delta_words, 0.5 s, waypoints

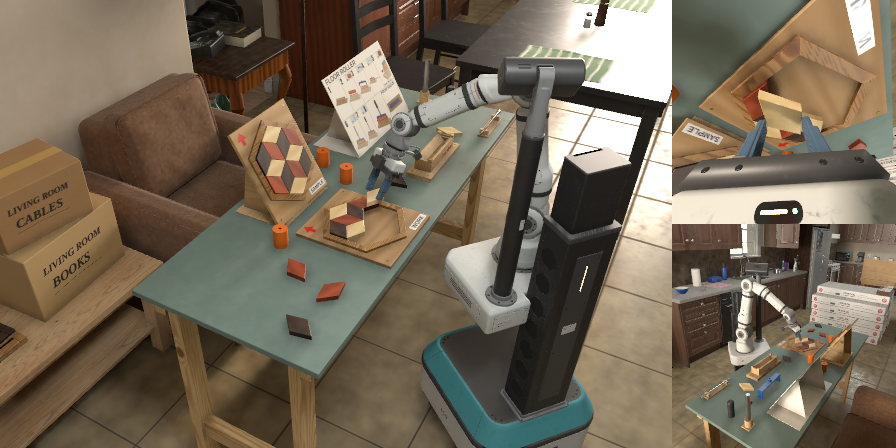R 113 1086 1627, -38 90 -21, 47 0 -88, 50. Base. Camera 1179, 0 60 80, 100 0 0

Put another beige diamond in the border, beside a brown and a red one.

R left 8 down 25 near 10 ccw 2 close 10 B500500500
